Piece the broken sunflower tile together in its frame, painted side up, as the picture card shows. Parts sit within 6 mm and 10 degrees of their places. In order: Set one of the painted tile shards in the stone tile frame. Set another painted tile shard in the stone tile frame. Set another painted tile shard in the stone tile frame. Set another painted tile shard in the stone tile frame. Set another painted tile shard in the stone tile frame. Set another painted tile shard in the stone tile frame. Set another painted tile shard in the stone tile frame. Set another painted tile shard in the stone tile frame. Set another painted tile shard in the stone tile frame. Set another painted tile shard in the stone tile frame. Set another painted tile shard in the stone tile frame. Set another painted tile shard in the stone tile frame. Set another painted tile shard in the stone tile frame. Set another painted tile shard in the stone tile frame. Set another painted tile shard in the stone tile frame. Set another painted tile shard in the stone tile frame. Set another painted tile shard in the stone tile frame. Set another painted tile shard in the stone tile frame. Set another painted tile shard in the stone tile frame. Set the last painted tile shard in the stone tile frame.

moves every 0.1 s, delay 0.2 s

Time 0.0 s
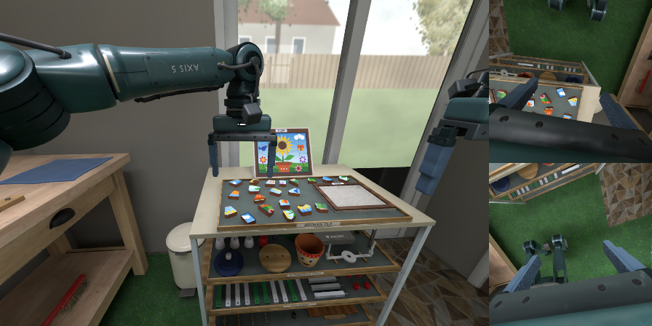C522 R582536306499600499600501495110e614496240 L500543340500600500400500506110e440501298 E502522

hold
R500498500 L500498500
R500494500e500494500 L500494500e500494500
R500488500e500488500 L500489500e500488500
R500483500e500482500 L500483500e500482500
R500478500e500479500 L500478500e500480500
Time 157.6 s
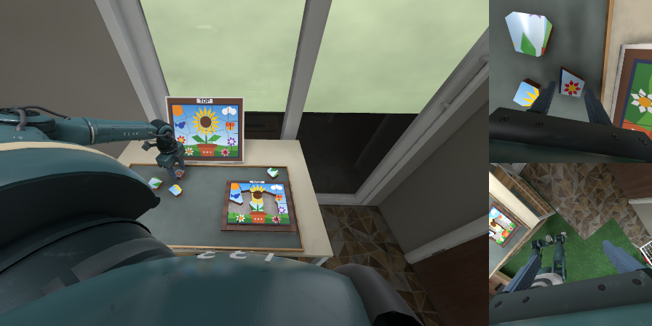C546 R610527259499600500585501447110e605487185 L431643374501600500533499595051e398552318 E532546

L500501500
L500500500500500500483
L500500500
hold
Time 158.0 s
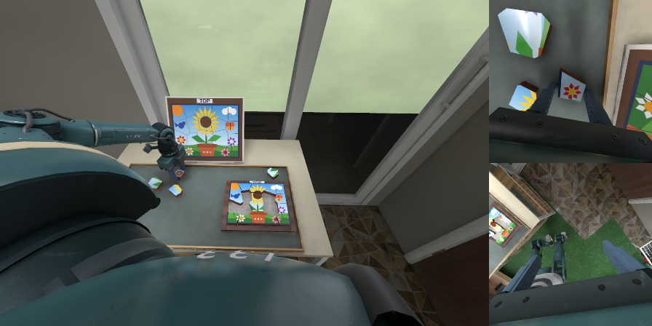C546 R610527259499600500585501447110e605487186 L431645374501600500533499595051e399552318 E532546

hold
hold
hold
L500490500500500500490
L501480500
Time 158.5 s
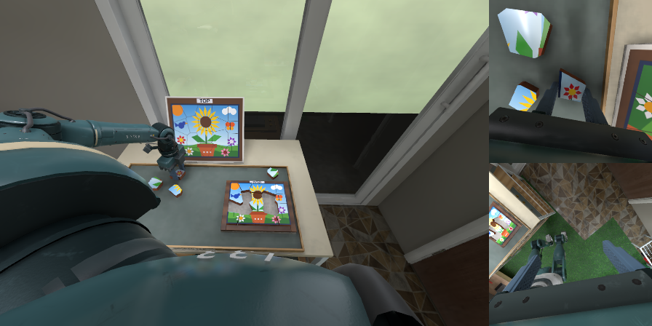C546 R610527259499600500585501447110e605487185 L431645374501600500533499595041e399552318 E532546

L504475498500503500500
L509476494500506500500
L518479488500512500500
L526483481500518500500
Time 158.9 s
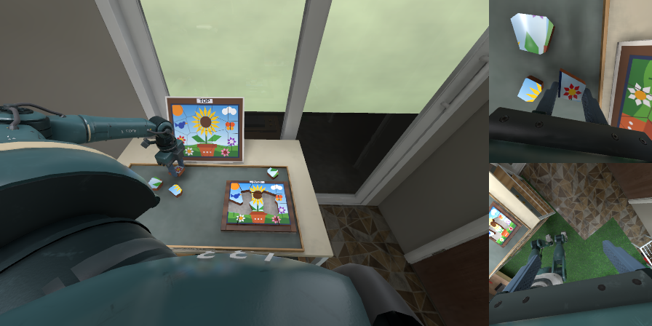C546 R610527259499600500585501447110e605487186 L433636373501600501536499593041e396548316 E532546

L538490473499525500500
L545496468499530500500
L550500465500532500500
L551500465500533500500e511509511
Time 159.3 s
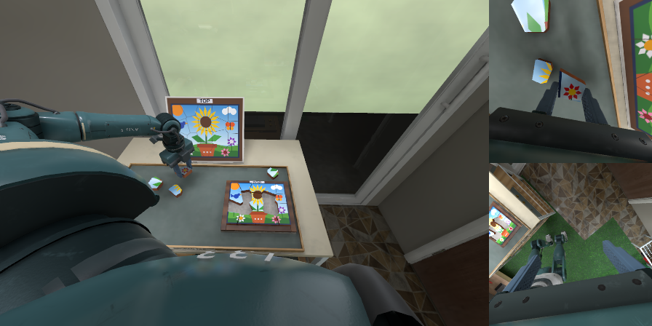C546 R610527259499600500585501447110e605487186 L447632362500600500565500576041e396548316 E532546

L550500465500533500500e515511514
L551500465500533499500
L550500464499533500500
L549500465499532500500
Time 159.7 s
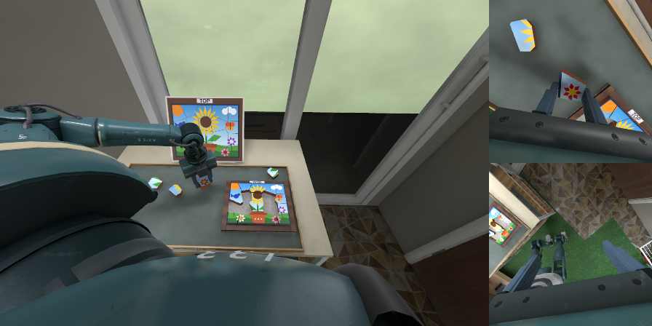C546 R610526259499600500585501447110e605487186 L468632348500600501593499537041e402552321 E532546

L543504469500528500500
L535509475500523499500
L526510482499517499500
L518508487499511500500
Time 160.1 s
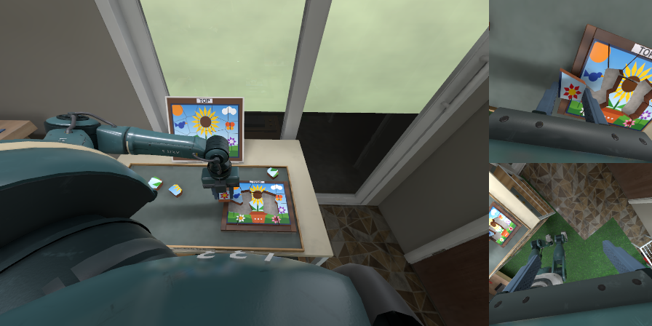C546 R610526259499600500585501447110e605487186 L486633335500600500600500497041e413561328 E532546

L510505492500507500500
L505503496
L502501498500501500500
hold
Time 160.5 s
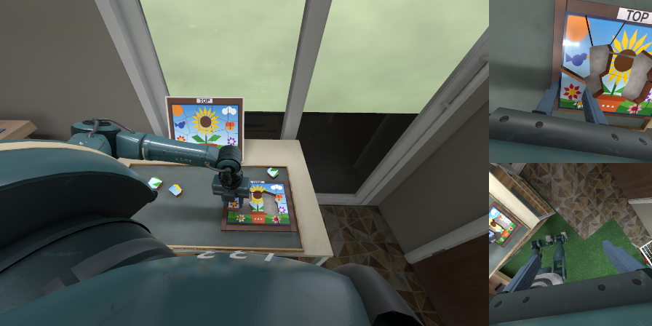C546 R610526259499600500585501447110e605487186 L491636331500600500599500485041e418564329 E532546

hold
L500500501
L499502501
L499503502501501500500
L499505501
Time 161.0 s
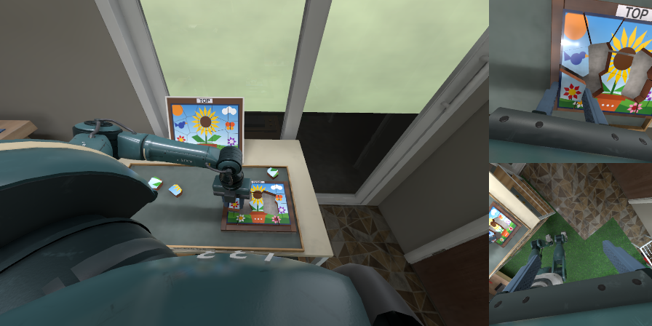C546 R610526259499600500585501447110e605487186 L491636331500600500599500484041e418565329 E532546

L500505500
L500505500
L500505500
L500505500
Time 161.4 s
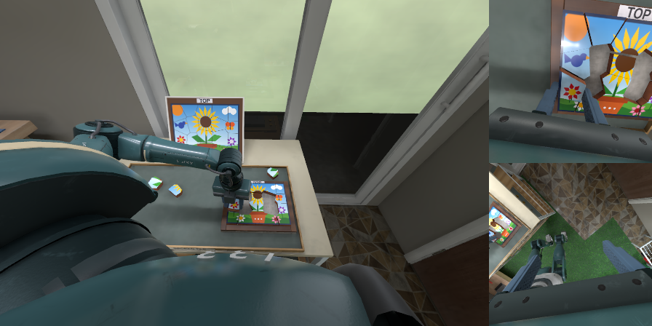C546 R610526259499600500585501447110e605487186 L491638331500600501599500484041e418565329 E532546

L500505500
L499505501
L499505501
L499505501
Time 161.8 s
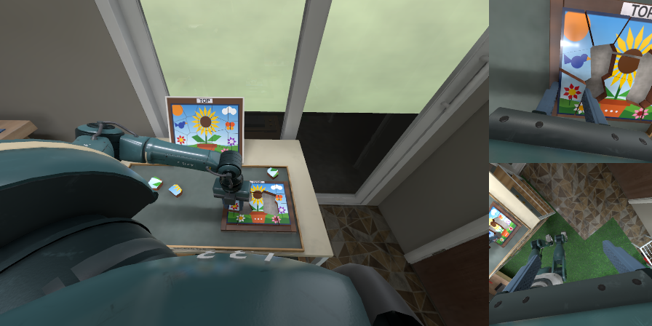C546 R610526259499600500585501447110e605487186 L491640331500600500599500484041e419566329 E532546

L500504500
L500503500
hold
hold
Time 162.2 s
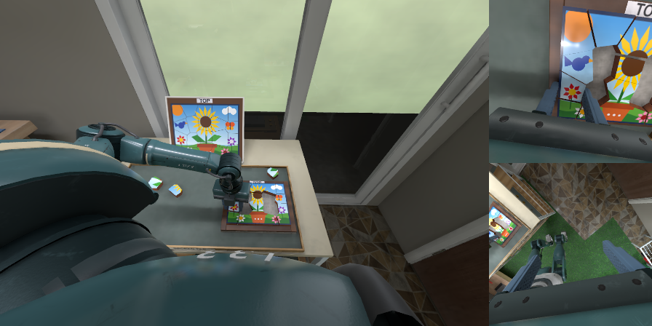C546 R610526259499600500585501447110e605487186 L491642332500600500599500484041e419567329 E532546

L499500500500500500510
L499500500500500500506e500497501
L500500500e501497502
hold
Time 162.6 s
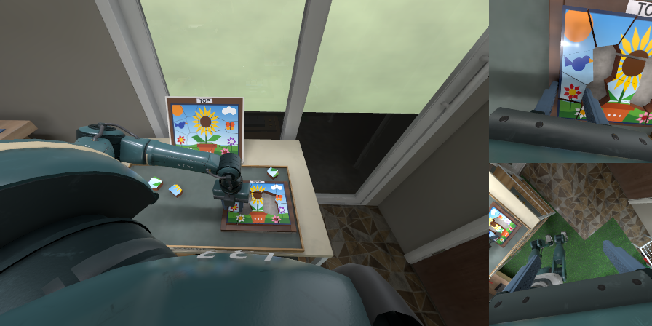C546 R610526259499600500585501447110e605487186 L491642332500600500599500483047e419566329 E532546

hold
hold
L500491500
L501483501
L503480504500499500500
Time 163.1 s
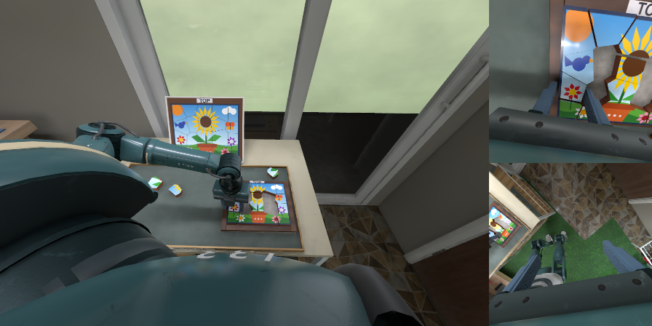C546 R610526259499600500585501447110e605487186 L491642332500600500599500484047e419566329 E532546

L507484508500499500508
L514490516500498500500
L522497524500497500500
L531500533500496500500
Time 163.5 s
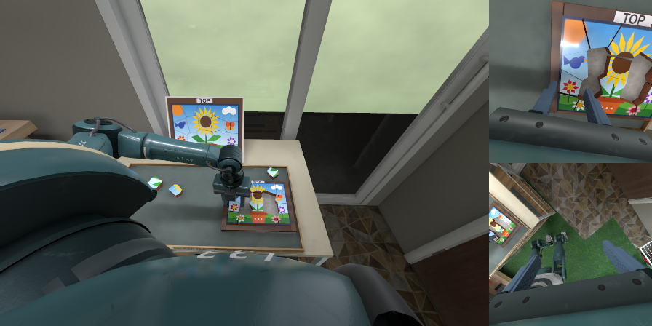C546 R610526259499600500585501447110e605487186 L493634334500600501599500485054e420564331 E532546

L538500540500495500500
L541500544500495500500
L540501544500495500500
L540501544500494500500
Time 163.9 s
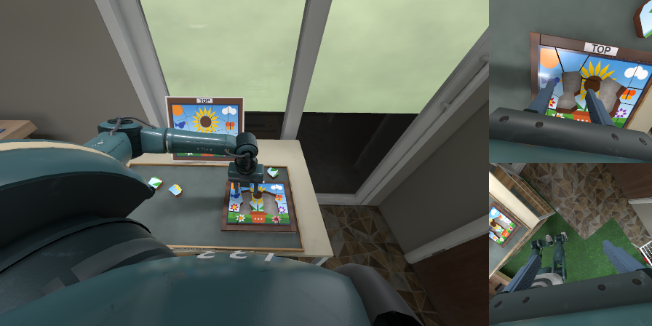C546 R610526259499600500585501447110e605487186 L506634348500600500600500491055e436567336 E532546

L539501543500494500500
L535503538501495500500
L529506531
L521508523501498500500
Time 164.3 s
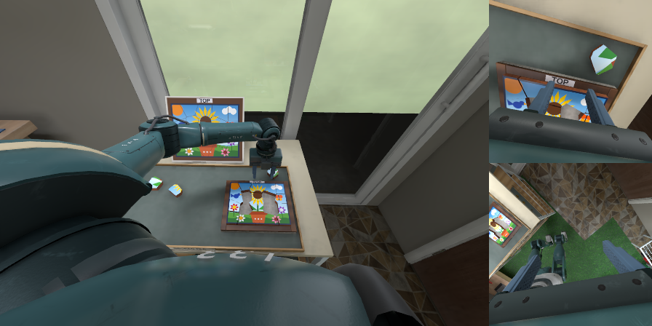C546 R610526259499600500585500447110e605487185 L523634366500600499600500499055e457568338 E532546

L514507516501498500500
L508506510
L504504506501499499500
hold
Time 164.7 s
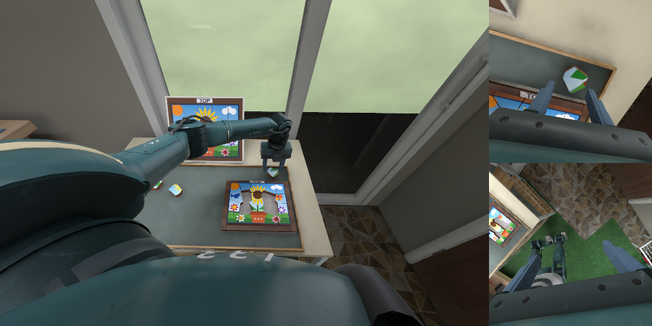C546 R610526259499600500585501447110e605487186 L531637375500600499600500502055e469568336 E532546

hold
L500500500
hold
L500501500
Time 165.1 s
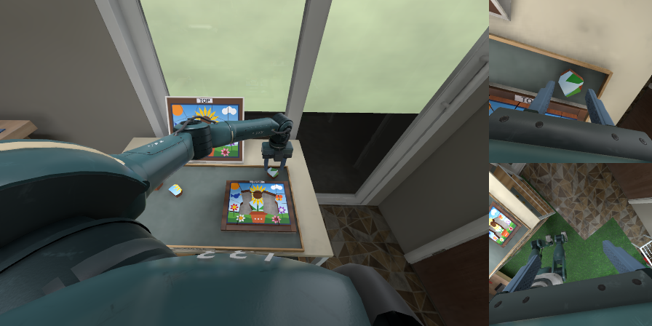C546 R610526259499600500585501447110e605487186 L532638376501600500600499503055e469568336 E532546

L500506500
L499512500500500501500
L499514500
L500512500
L500508501
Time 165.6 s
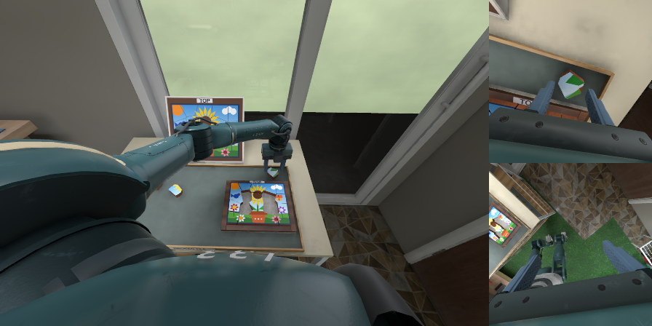C546 R610526259499600500585501447110e605487186 L532641376500600500600500503055e471570335 E532546

hold
L500501500
hold
L500500500500500500483
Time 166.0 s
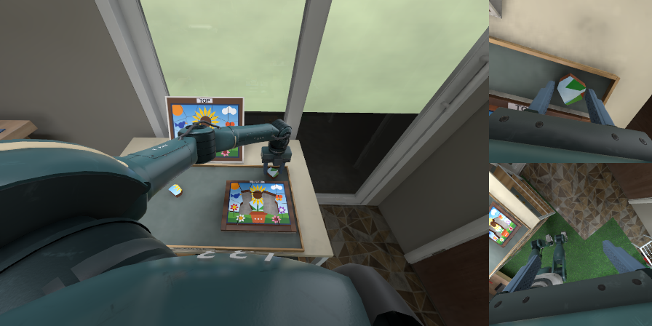C546 R610526259499600500585501447110e605487186 L532644376500600500600500503055e472571334 E532546

hold
hold
hold
hold
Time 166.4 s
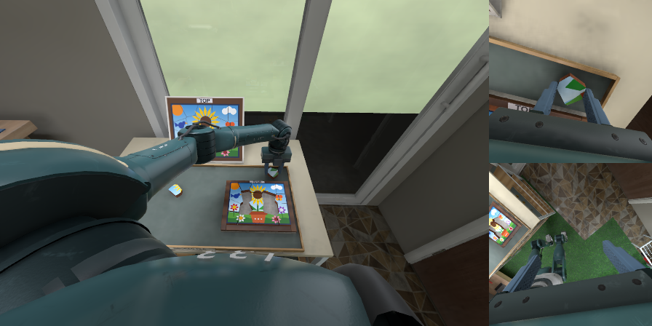C546 R610526259499600500585501447110e605487186 L531644376500600500600500503045e472571334 E532546

hold
L500490500500500500490
L500480499
L497475496500502500500
L493477490500505500500
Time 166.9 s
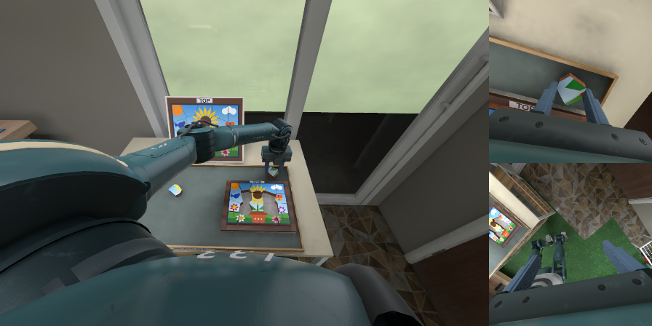C546 R610526259499600500585501447110e605487185 L532640376500600500600500503045e470569335 E532546

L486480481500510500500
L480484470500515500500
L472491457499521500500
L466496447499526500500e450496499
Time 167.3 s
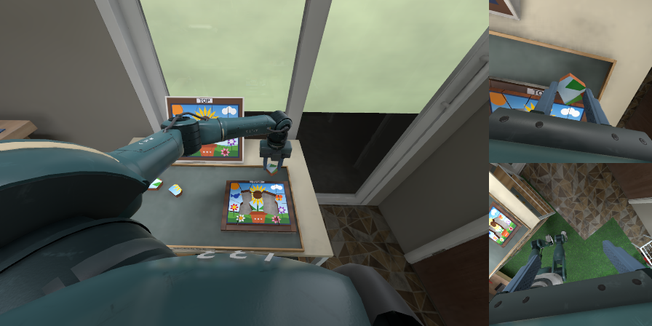C546 R610526259499600500585501447110e605487185 L526631368500600501599500489045e458567338 E532546

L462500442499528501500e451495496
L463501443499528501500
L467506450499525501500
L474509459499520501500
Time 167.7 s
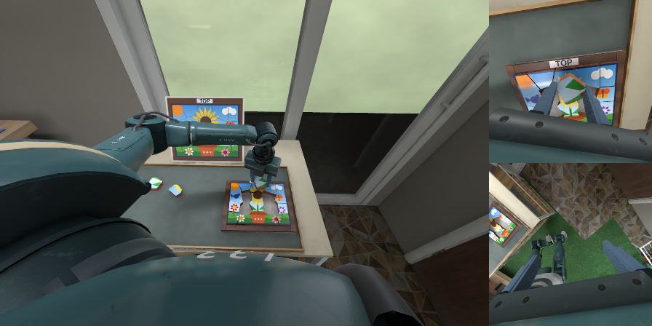C546 R610527259499600500585501447110e605487186 L512631346500600501588501453046e438565337 E532546

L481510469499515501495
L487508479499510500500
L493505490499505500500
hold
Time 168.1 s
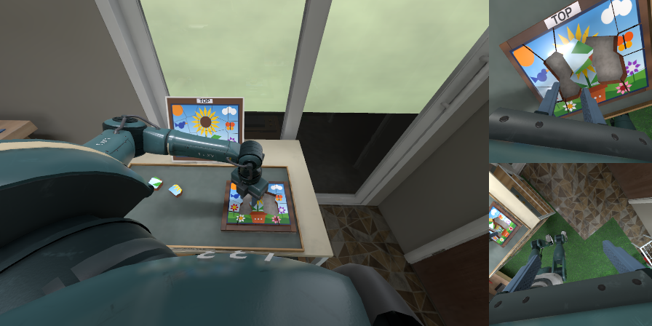C546 R610527259499600500585501447110e605487186 L503634332500600501575501434039e430566334 E532546

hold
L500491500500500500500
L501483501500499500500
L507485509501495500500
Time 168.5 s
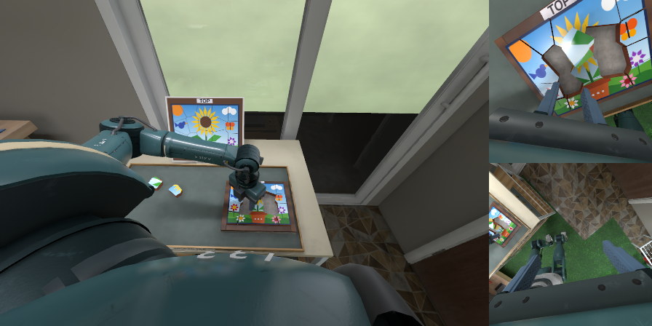C546 R610527259499600500585501447110e605487185 L502634331499600500574501433039e429565334 E532546

L515493518502490500517
L521499526502485499500
L523502529502483499500
L518503523502486499500
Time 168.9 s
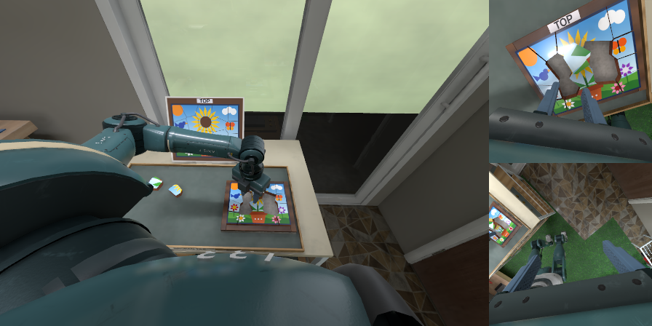C546 R610527259499600500585501447110e605487185 L507630338500600502582502443048e433565336 E532546

L511503513502492499500
hold
L501501501
L500500500500500500500
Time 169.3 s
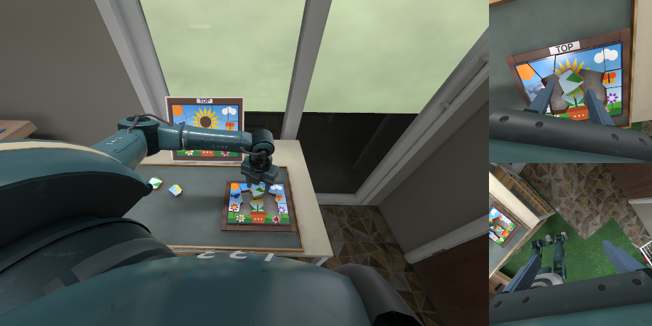C546 R610527259499600500585501447110e605487185 L513631345500600505589502455056e438566337 E532546

hold
L500500500
L499502501498500501500
L499505502496500501500
L499508502
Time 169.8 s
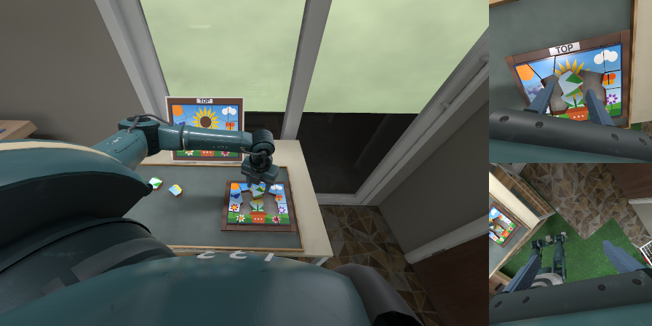C546 R610527259499600500585501447110e605487186 L512631345500600504589502455056e439566337 E532546

L500510501
L500511500
L500511500
L499508500
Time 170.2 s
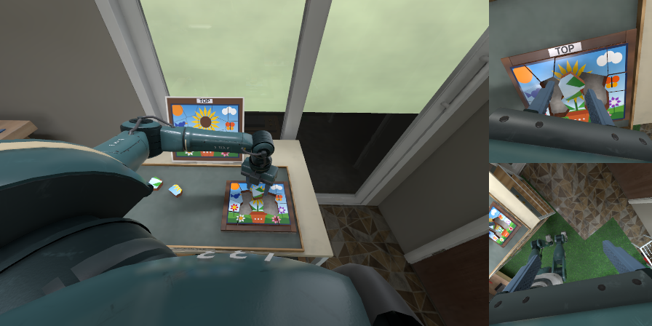C546 R610527259499600500585501447110e605487186 L512635345499600501589501455056e439568336 E532546

L499504500
hold
hold
L500500500500500500483
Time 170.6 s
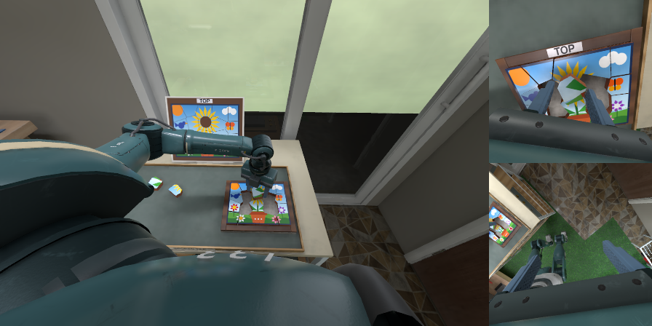C546 R610527259499600500585501447110e605487186 L512637345499600501589501455056e439569336 E532546

hold
hold
hold
hold
hold
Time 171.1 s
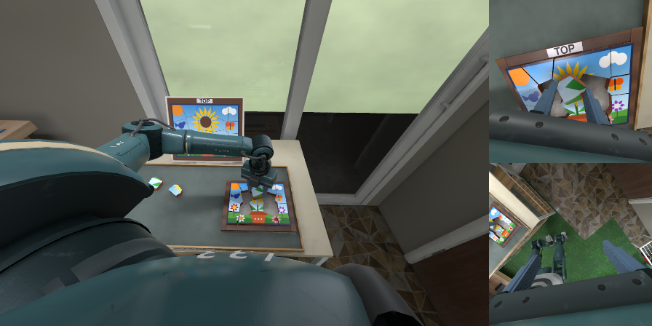C546 R610527259499600500585501447110e605487185 L512637345499600501589501455045e439569336 E532546

L500500500500500500490
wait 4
L500490500
L499483499500501500500
L493487491500506500500
L486498480499511500500
L479505470499516500500
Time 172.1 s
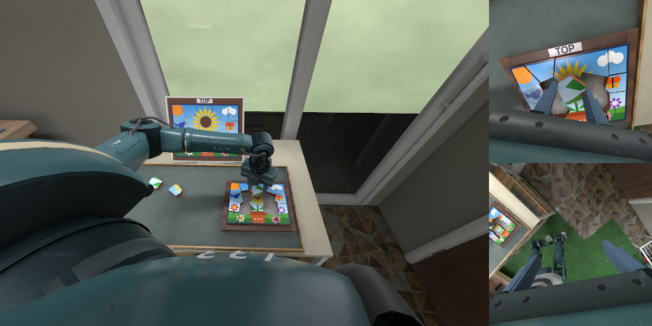C546 R610527259499600500585501447110e605487185 L512633345500600501589501454045e438567336 E532546

L476507466500518500500
L481506473500514500500
L489503485499508500500
L496502494
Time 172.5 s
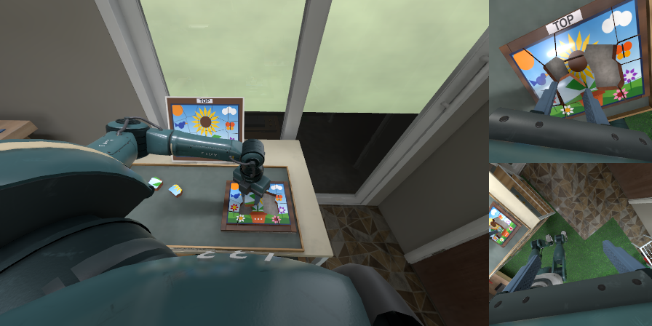C546 R610527259499600500585501447110e605487186 L503635333500600501576501435045e429567334 E532546

L499501499500501500500
hold
L500499500
hold
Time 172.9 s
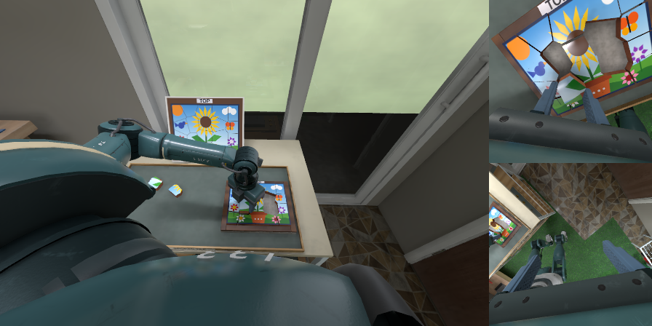C546 R610527259499600500585501447110e605487185 L501635330500600501573501431045e428567333 E532546

L500501501
L499503501
L499505501
L500506500
L501506500
